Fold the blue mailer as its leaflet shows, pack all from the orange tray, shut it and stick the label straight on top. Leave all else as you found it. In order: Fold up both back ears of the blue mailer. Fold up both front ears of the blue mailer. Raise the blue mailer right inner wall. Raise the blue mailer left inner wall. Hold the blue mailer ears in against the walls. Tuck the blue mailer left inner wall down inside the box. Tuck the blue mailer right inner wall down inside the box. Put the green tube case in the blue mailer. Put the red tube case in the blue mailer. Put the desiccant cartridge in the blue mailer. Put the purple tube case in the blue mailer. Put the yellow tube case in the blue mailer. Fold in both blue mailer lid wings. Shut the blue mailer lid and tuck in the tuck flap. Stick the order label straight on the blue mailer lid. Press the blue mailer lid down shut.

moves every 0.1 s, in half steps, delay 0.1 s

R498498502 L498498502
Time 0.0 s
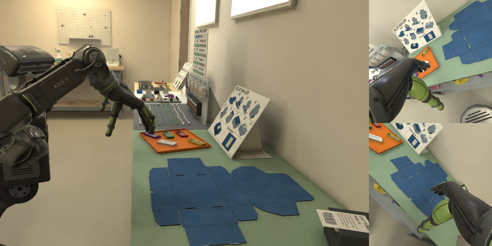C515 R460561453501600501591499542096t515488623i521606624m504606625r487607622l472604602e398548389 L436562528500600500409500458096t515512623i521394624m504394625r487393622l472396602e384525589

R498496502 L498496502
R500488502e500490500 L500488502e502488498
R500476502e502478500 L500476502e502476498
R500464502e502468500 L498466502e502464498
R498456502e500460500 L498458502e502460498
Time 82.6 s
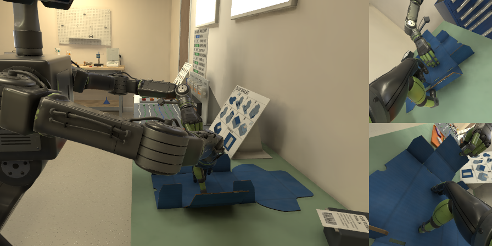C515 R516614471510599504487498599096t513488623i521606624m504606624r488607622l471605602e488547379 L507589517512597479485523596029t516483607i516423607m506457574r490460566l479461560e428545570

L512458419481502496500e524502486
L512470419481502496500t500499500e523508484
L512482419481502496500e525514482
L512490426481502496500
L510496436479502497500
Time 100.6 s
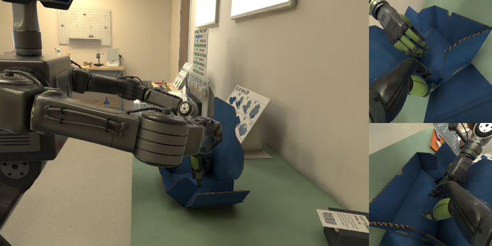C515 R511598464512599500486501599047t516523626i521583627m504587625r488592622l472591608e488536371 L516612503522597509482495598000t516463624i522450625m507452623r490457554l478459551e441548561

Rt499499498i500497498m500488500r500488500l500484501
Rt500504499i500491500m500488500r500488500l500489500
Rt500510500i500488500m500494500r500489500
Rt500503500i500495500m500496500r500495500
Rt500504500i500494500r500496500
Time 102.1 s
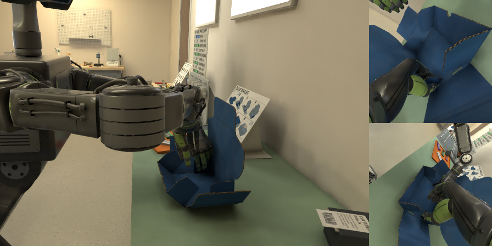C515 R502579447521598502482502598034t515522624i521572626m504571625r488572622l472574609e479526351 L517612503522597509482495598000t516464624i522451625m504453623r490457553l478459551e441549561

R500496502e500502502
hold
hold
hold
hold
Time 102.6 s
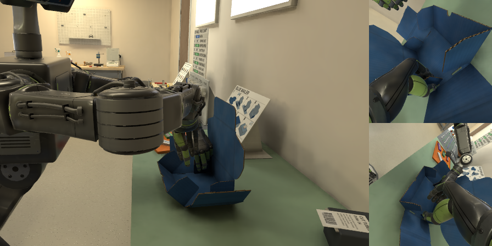C515 R501579447522598501481503598034t515523624i521572626m504571625r488572622l472574609e479526351 L517612503522597509482495598000t516464624i522451625m504453622r490457553l478459551e441549561

hold
R502502502
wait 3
Rt500499500
Rt500495501i500506501m500503501r500497499
Rt500483502i501518502m501513502r500483490l502491498
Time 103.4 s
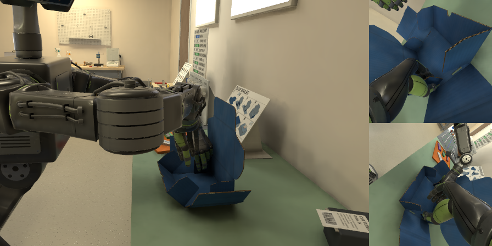C515 R502579447522598501481503598035t515522624i521572626m504571625r488572622l472574609e479526351 L517612503522597509482495598000t516464624i522451625m504453622r490457553l478459551e441549561

Rt500475501i502525501m502525502r501471473l505475487
Rt500473498i502523498m502527500r502473455l507466466
Rt500482497i502516497m502521498r501488460l504477459
Rm501511498r501497478l502491470
Rt500496499
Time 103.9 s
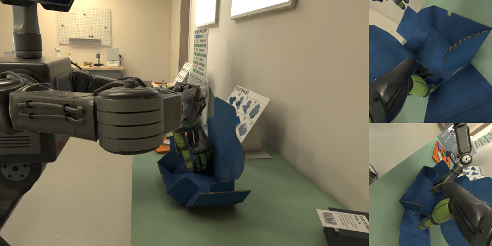C515 R502579447522598501481503598096t515489623i524604625m506605626r490540571l479538567e479526351 L517612503522597509482495598000t516464624i522451625m504453622r490457553l478459551e441549561

Rr500500498
R501502504t500508501i500489501m500492500r500501496l500501495
R500514502500500498500t500512501i500484501m500488500l500501496
R500528502501500496500t500514501i500486501m500489500
R502542502501500494500t500512500i500489500m500489500
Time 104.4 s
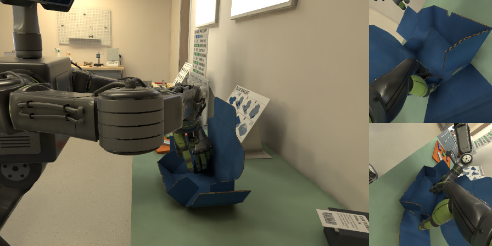C515 R502581447523597501481503598081t515498624i524592625m506596626r490540567l479539560e479528351 L517612503522597509482495598000t516464624i522451625m504453622r490457553l478459551e441549561

R502550502502500491500t500512500i500488500m500488500
R502550500t500512500i500489500m500488500
R502546498501500496500t500511500i500488500m500488500
R503544497t500510500i500495500m500488500
R501538496t500509500i500494500m500494500
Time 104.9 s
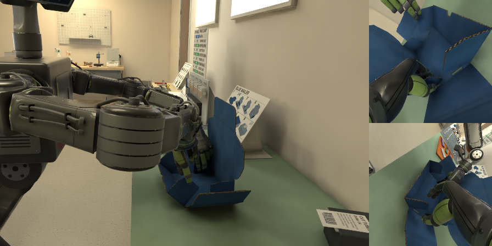C515 R503594446528596502481503598045t515516625i524574626m506578626r490540566l479539560e479534351 L517612503522597509482495598000t516464624i522451625m504453622r490457553l478459551e441549561

R500520498t500502500m500494500e500502502
Rt500503500
Rt500504499i500497499m500496499r500500499
R500500502t500501500i500500499m500499500
Rt500504500i500495500m500495500
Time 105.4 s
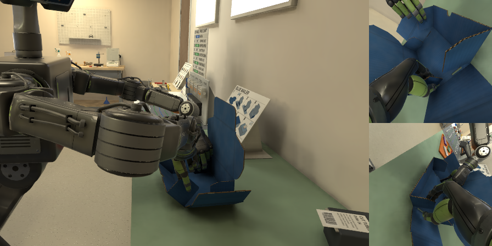C515 R503598446528596502481503598031t515524624i524569625m506570625r490540566l479539560e479534351 L517612503522597509482495598000t516464624i522451625m504453622r490457553l478459551e441549561

Rt500504500i500497500
Rt500505500i500496500m500495500
Rt500504500i500495500m500495500
Rt500504500m500495500
Rt500504500i500496500m500494500
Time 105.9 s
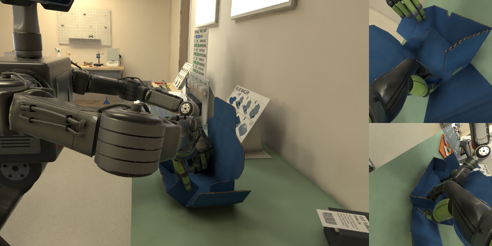C515 R503598446528596503481503598019t515529624i524563625m506563626r490540566l479539560e479534351 L517612503522597509482495598000t516464624i522451625m504453622r490457553l478459551e441549561

Rt500504500i500495500m500494500
Rt500504500i500495500m500494500
Rt500504500i500495500m500494500
Rt500504500i500495500m500494500
Rt500505500i500495500
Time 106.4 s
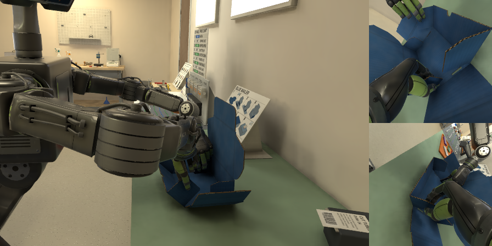C515 R503598446528596503481503598005t515535624i524556625m506554626r490540566l479539560e479534351 L517612503522597509482495598000t516464624i522451625m504453622r490457553l478459551e441549561

Rt500505500i500495500
Rt500505498i499498499m500496498
Rt501513495i498495497m499492495r500500498l500501498
Rt502521491i497492496m498488493r500500497l501500497
Rt502521491i498492496r500500497l501500497
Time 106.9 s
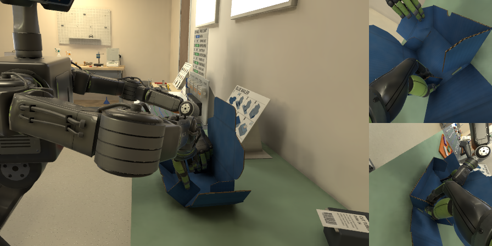C515 R503598446528596502481503598000t515538624i523551624m505551625r490540564l479539558e479534351 L517612503522597509482495598000t516464624i522451625m504453622r490457553l478459551e441549561

Ri498492497m500488494r500500497l501501497
Rr500500497l501500497
R502500502t503521492r500500497l500500498
R512502499499500504500r500500497l500500498
R522504499498500509500
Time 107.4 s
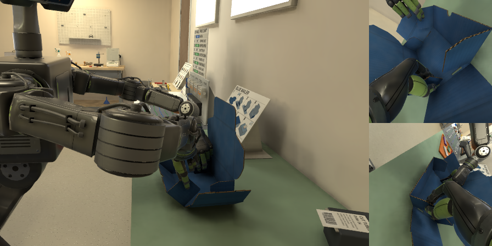C515 R503598445527596503481503598000t516538624i523551625m509551625r490540560l479539554e479534351 L517612503522597509482495598000t516464624i522451625m504453622r490457553l478459551e441549561

R530508504497500513500t501521491m496488493r500501498l500501498
R530512507498502517500
R530516507501506520500
R530520507505512521500r500501499l500501499
R528524506509518523500
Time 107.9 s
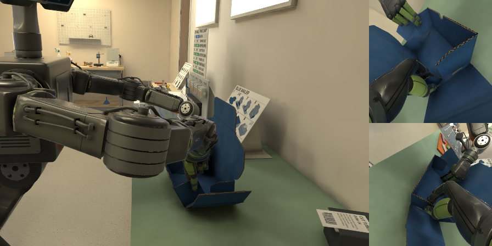C515 R510600446513599502484500599000t516538624i522551625m509551626r490541558l478541552e481538356 L517612503522597509482494598000t516464624i522451625m504453622r490457553l478459551e441549560

R524526505510520524500
R522530505508522525500i499494497m496487492r499501499
R516530507506524527500
R509528504504524528500
R503522503500520527500t504520492i499495498m496484491r500501499
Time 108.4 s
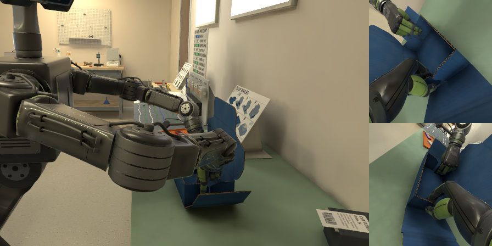C515 R516605448491599510505491599000t513539623i523550624m509552626r490542556l478541551e482545359 L517612503522597509482494598000t516464625i522451625m504453622r490457553l478459551e441549561

R498518502497512521500
R498518502495504515500i500497499
R498516500496502509500
Rt507520492m499485492
hold
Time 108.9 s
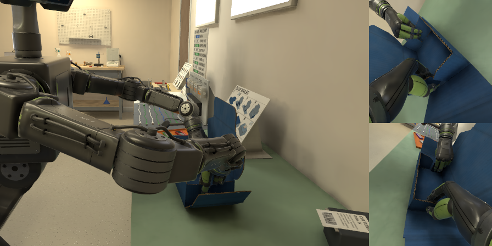C515 R516605448478597510513493599000t512539623i523549624m506553626r490543556l478541551e483546361 L516612503522597509482495598000t516464625i522451625m504453622r490457553l478459551e441549560

R496516501t508520492m498483490
Rm495482490
R494516501498500502500
Ri499498499m498483490
hold
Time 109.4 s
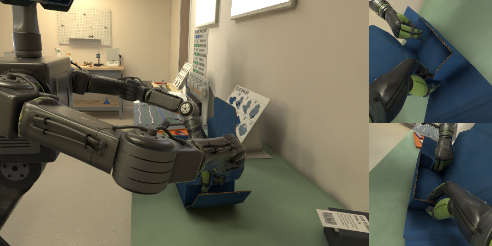C515 R516605448478597510513493599000t512539623i523549624m507553626r490543556l478541551e483546361 L516612503522597509482494598000t516464625i522451625m504453622r490457553l478459551e441549560

hold
R498516502497500507500
R498516502496500509500t509520492e505502511
Re504502509
hold
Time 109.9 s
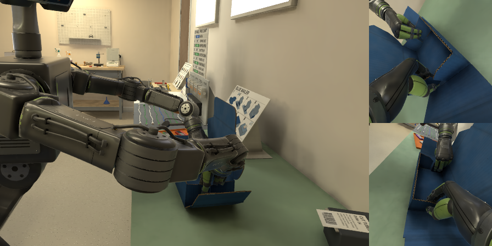C515 R516605448475596509513494599000t512539623i523550624m506553626r490543555l478541551e483546362 L516612503522597509482494598000t516464624i522451625m504453622r490457553l478459551e441549560

hold
hold
L489520507t501484494i499506497m501504498
Rt510521491m499482489 L489502507t500496499i500502500m500501500r500500501
Rt505520492i498493497m499486493 L491488506t500502500i500499500m500499500r500500499
L493472504t500504500i500497500m499497500
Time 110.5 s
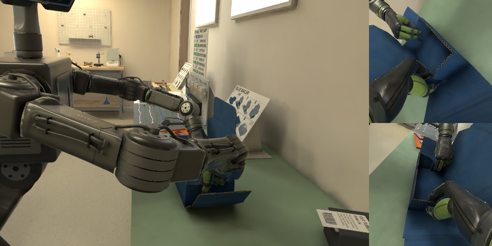C515 R516606448474596509513494599000t513539623i523549624m506553626r490543556l478541551e483546362 L516611504519598509482494598000t515466625i522450626m505452624r490457554l478459551e441548561

R496514499498502500500 L495450503t501506500i500492500m499492500r500501501l500500501
R496514499500502498500 L495434505t501515499i501475499m499480501r500502506l500500503
R496514499499500496500 L494422512496500499500t500511500i501479500m501483502r500502505l500501503
R496514499499500494500 L486418520490500500500t499505500i501487500m502487502r500502507l501502505e478472521
R494514499499500494500 L471420542478500501500t499499500r500501504l501501503e455478535
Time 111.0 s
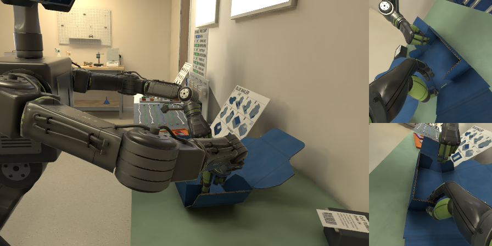C515 R516606448477597509513493599000t512539623i522549623m506553626r490543556l478541551e483545361 L514594506519598505482498598034t515480625i523429626m505432625r490459560l478460555e437542565

R496514499501500496500 L458428567466502502500l500500503e430492545
L457456592459504499500r500500502l500500502
L461484609454506498500t500499500r500500502
R496514499498502500500 L465502617455506500500r500500502l501500501
L469508614457506500500r500500502l501500501
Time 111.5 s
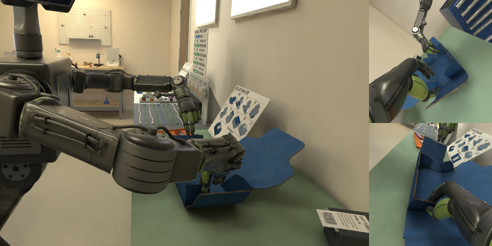C515 R516606448479597510513492599000t512539623i522549623m506553626r490543556l478541551e483546360 L503584529519593469486534593033t515477624i523429626m506430626r490460564l478460558e419545574

L476508592465506498500r500500502
L482508566473504498500
L489506533l500500501
L496502509496502501500
hold
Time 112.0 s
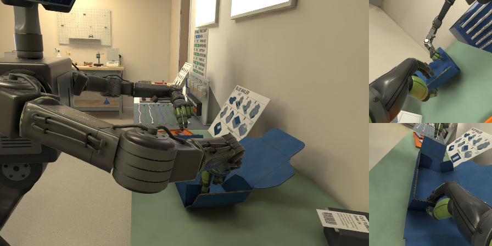C515 R516606448479597510513492599000t512539623i522549623m506553626r490543556l478541551e483545360 L499585543519584450489553584033t515477624i523429626m506430626r490460566l479461560e418549574

L500500498
L502498498502498502500t500501500i500499500m501498500
R496514499499496496500 L511486487511498504500
R496514499502490491500 L524472470519498504500m500499500
R495514497502488489500t507521492 L541462447532496507500
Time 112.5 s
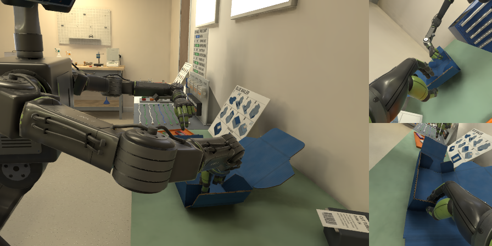C515 R516606448482598510509491599000t512539623i522549623m506553626r490543556l478541551e482546360 L501582540518588456487546588035t515478624i523428626m507428626r490460566l479461560e420547573

R495514497502490489500 L555462434541494507500
R495514497504490489500 L563476424539494508500e564466473
R493514497504490489500 L562498420532496507500e572474463
R493512497502488489500 L562516420530498505500e574482454
R495512497502488489500 L560526423528496504500e571486451
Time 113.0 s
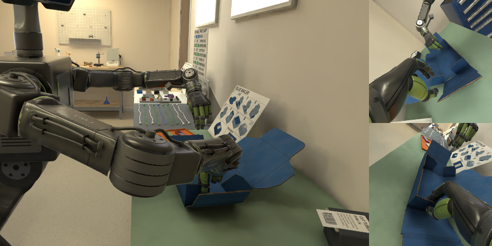C515 R516606448491599512497488599000t513539623i522550624m506552626r490543556l478541551e482546359 L519580521512599491481511598035t515478624i523428626m506428626r490460566l479461560e437540566

R495512497504488489500 L557530427523496503500
R493512497504490489500e497506497 L551536435521498503500
R494510499502490489500 L536544453515498501500
R494510499502490489500 L520554471508498500500
Rt504519492i498491496 L506560490
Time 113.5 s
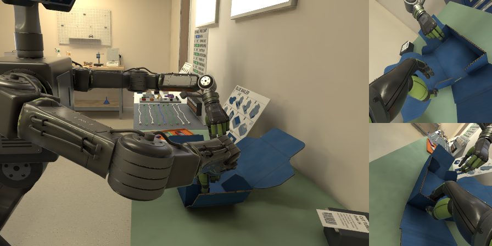C515 R516606448499599515488485598000t513539623i522551624m505552626r490543556l478541551e481547357 L529591509509599505479497598035t515478624i523428626m506428626r490460566l479461560e451540553

R496510499 L500554498
R496510499500498498500 L498544500
L498532500
L498516500502500500500
hold
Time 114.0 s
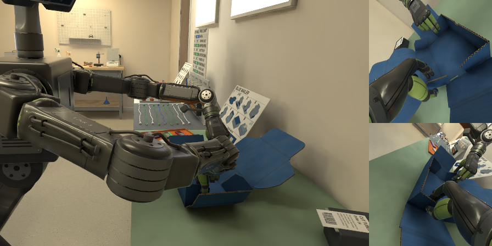C515 R516606448500599515486485598000t513539623i522551624m505552626r490543556l478541551e481547357 L529601509509599506479496598035t515478624i523428626m506428626r490460566l479461560e451546552

R496510499498500500500
hold
hold
Lt500495500i500506500m500506500
hold
Lt500495500i500506500m500506500
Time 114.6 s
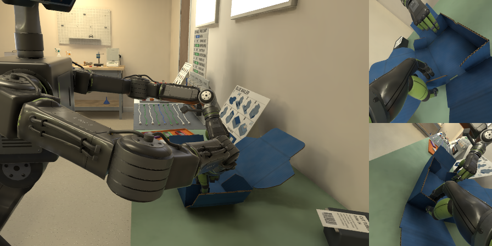C515 R516606448500599515486485598000t513539623i522551624m505552626r490543556l478541551e481547357 L529601509510599506479496598027t515475624i523432626m506433626r490460566l479461560e451546552

Lt500496500i500506500m500506500
Lt500496500i500506500m500506500
Lt500496500i500506500m500506500
Lt500496500i500507500m500506500
Rt503519493i499490495 Lt500495500i500506500m500506500
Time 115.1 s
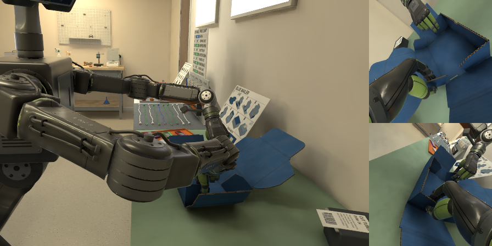C515 R516606448500599515486485598000t513539623i522551624m505552626r490543556l478541551e481547357 L529601509509599506479496598010t515468624i523443626m506443626r490460566l479461560e451546552

Lt500495500i500507499m500506499
Lt500495500i500506499m500506499
Lt500495500
Lt500498500i500501500m500501500
Lt501491497i499503499m500503498r500500499l500500499
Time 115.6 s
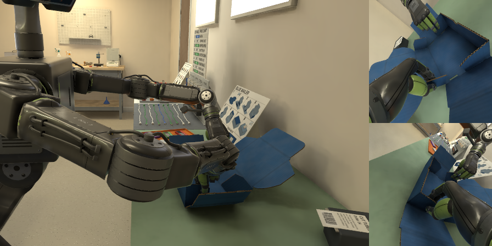C515 R516606448500599515487485598000t513539623i524550624m505552626r490543556l478541551e481547357 L529601509510599506479496598001t515464625i524448625m506448625r490460566l479461560e451546552

Lt502483493i498507497m499507496r500500497l500500497
Lt502478490i497511495m499510494l501500497
Lt502479491r500500497
Li497511495m500511494r500500497l501499498
Ll500500498
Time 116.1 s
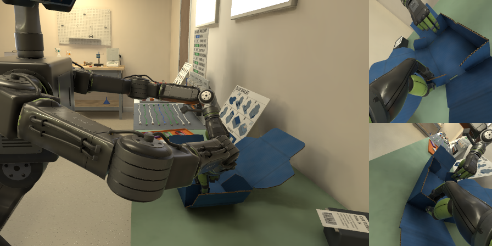C515 R516606448500599515487485598000t513539623i524550624m505552626r490543556l478541551e481547357 L529601509509599506479496598000t515462624i522449625m508449624r490460561l479460556e451546552

Lm498510495r500500497l500500498
Lt502479491l500500498
L498498498500500498500r500499497l500499498
L491496498501500494500
L483496496502500489500l500499498
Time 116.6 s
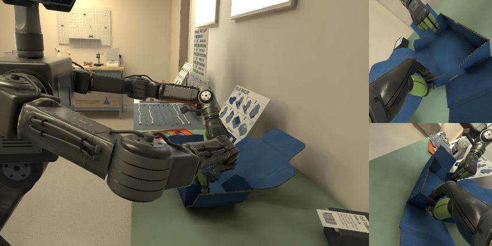C515 R516606448500599515487485598000t513539623i524550624m505552626r490543556l478541551e481547357 L528601508512599506479497598000t514462624i522449625m505449625r490459558l479459553e450546553

L474498494503500487500r499499498e473494527
L467500491505500485500
L465500490504500481500
L462508488504500481500r500498499
L466508487502502483500
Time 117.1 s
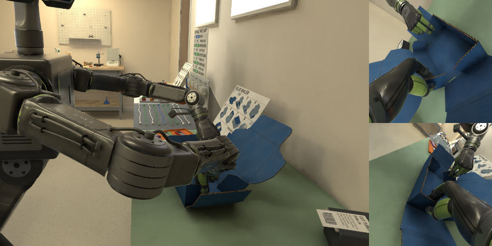C515 R515606448500599515486485598000t513539623i524550624m505552626r490543556l478541551e481546357 L522602507527596510479496598000t514461624i522448625m505450624r490458556l478459551e440545562

L468512487501502487500
L471514488501500494500
L473518492i498513495m500507497
L478520493
L482524494
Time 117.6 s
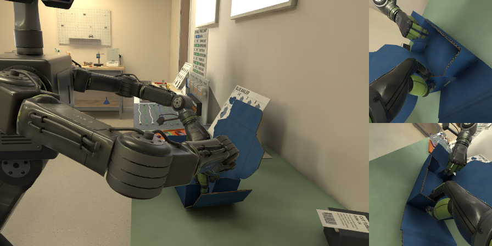C515 R515606448500599515486486598000t513539623i524550624m505552626r490543556l478541551e481546358 L515605504534594510479497598000t515461624i522447626m505450624r490457556l478459551e435546565

L487526497
L492524500
hold
L500512502t500481492i498515493
hold
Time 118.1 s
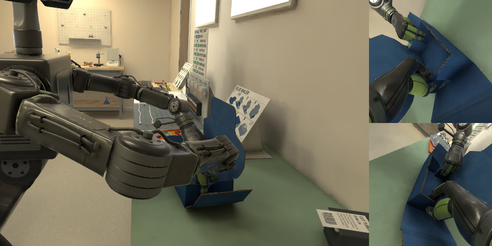C515 R515606448500599515486485598000t513539623i524550624m505552626r490543556l478541551e481546358 L514608504533594510479497598000t516461623i523447626m505451624r490457556l478459551e434548566

hold
R500512498496494511500i497490495m500488493
R502512500494490520500
R500512500495492524500
R500512498493498522500i496489495m497490495
R500512498493500522500
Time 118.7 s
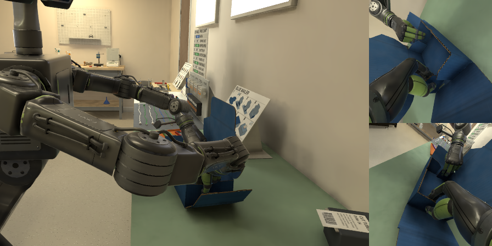C515 R516606448483598511484487598000t513539623i524550624m509552625r490543556l478541551e483548364 L514608504533594510479497598000t516461623i523447626m505451624r490457556l478459551e434548566

R500512498494500520500 Lt498480493m500506497
R498512498495498515500
R498512498495498513500
hold
Rt504519492
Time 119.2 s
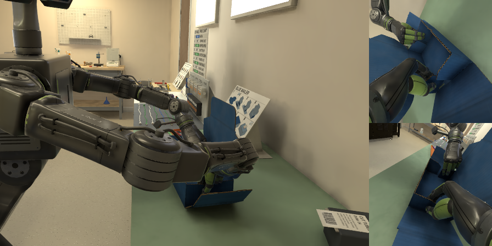C515 R516606448474596509485487598000t513539624i523551624m508552626r490543556l478541551e485549369 L513608504533594510479497598000t516461624i523447626m505451624r490457556l478459551e434548565

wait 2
L502504502t499490496i499508497m500503498
L502498502t500499500i500501500m500501500
L500486502t500502500i500498500m500498500
L501470504t500504500i500496500m500496500e503480503
L501448504t499510499i499489499m500488500r500501502l500501502
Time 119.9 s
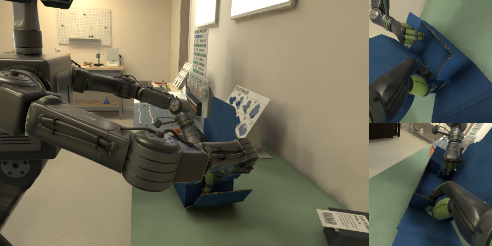C515 R516606449475596509485486598000t513539623i523550624m508552626r490543556l478541551e485549369 L514606504533594510479497598001t516463625i523445626m505449625r490457556l478459551e434546566

R497514497497502503500 L495434505t499516499i500484499m500483500r500504503l500501504
R497514497496502501500 L488426511495500505500t499511500m501484501r500501505l500501503
R495514497496500501500 L478426521488500511500m501491501r500501503l501501505
R495512497498500500500t505520493 L463436545475500516500i500499500r500499505
R495512497498500500500 L448450569461500519500l501501504
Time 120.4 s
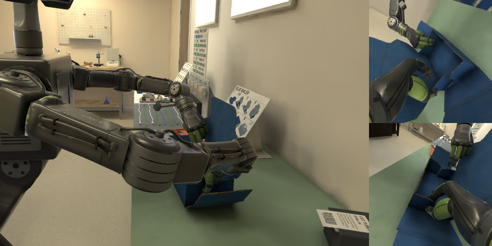C515 R516606449477597510485487598000t513539623i523550624m508552626r490543556l478541551e484549367 L510588507528596504479502598033t515478624i523429625m506430625r490459561l478460557e429540570

R495512497498500500500 L447472592456504514500r500499503l500500502
L454492605456506504500r500500502l500500501
L460504612456506498500e440516518
L463508607458506497500r500501501e459514509
L471506587467504497500r500501501e478514503
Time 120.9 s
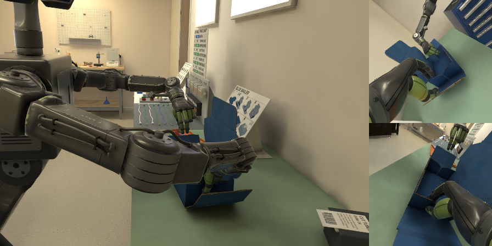C515 R516606449478597510485487598000t514539624i523550624m508552626r490543556l478541551e484549367 L497584532521591465482539590033t515478624i523429625m506430625r490459565l478461559e411544577

L479506560477504497500e496514499
L489504531487502499500
L496502509
hold
hold
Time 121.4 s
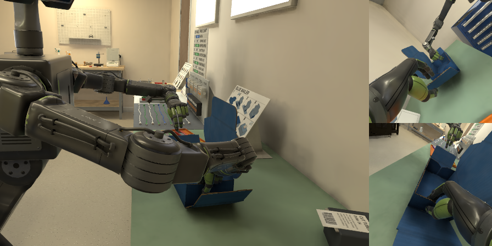C515 R516606449478597510485486598000t514539624i523550624m508552626r490543556l478541551e484549367 L493585542522584451484553583033t515478624i523430625m506430625r490460566l478461559e410545577

hold
Rt505520492m497488494
L499500496
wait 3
R495512497498500498500
R493512497499500494500
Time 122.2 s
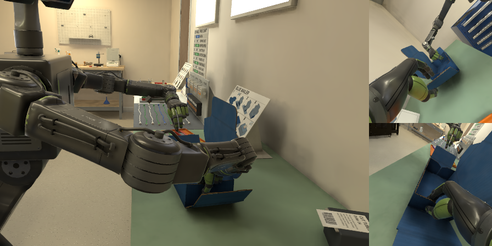C515 R516606449479597510485487598000t514539624i523550624m509552626r490543556l478541551e484549367 L494585542522584451484553583033t515478624i523430625m506430625r490460566l478461559e410546577

hold
hold
L500498498
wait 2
L500520500496502499500
L498546502491502498500e509538488
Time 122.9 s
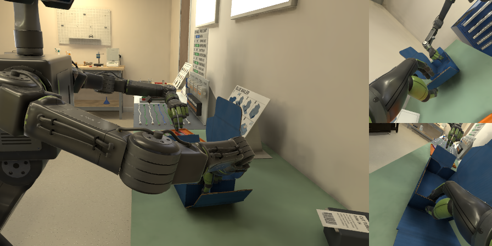C515 R516606449481598510485487598000t514539624i523550624m509552626r490543556l478541551e484549366 L494588542522583449485555582033t515478624i523430625m506430625r490460566l478461559e410546576

L500574500485502495500e517566478
L501586496478502495500e525582466
Rt506520491i497490495 L507564468474502494500e524580462
L513528440476502493500e516566463
L515498429480502494500e509554469
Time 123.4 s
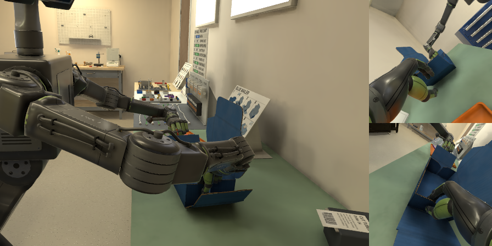C515 R516606449481598510485487598000t514539623i522550624m509552626r490543556l478541551e484549366 L495602536525571434489570571033t515478624i523430625m506430625r490460566l478461559e415565568

L515482431483502496500e508546472
L514472437483502496500e506542472
L514468444485502495500e505540470
L512472446489502496500e506534472
L510476446491500498500m501499500
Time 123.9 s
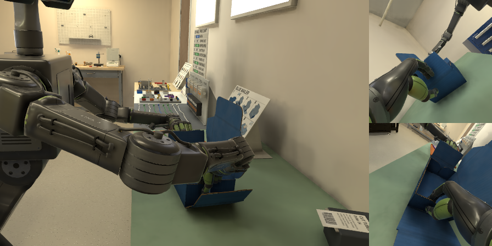C515 R516606449481598510484487598000t514539623i522550624m509552626r490543556l478541551e484549366 L500595518526559423493580559033t515478624i523430625m506430625r490460566l478461559e416576561

Rt506520492m496487493 L511482448496500499500
L511490448500500500500
L512498452506500501500
L509504457511498504500i501498500m499500500
L507510466524496505500
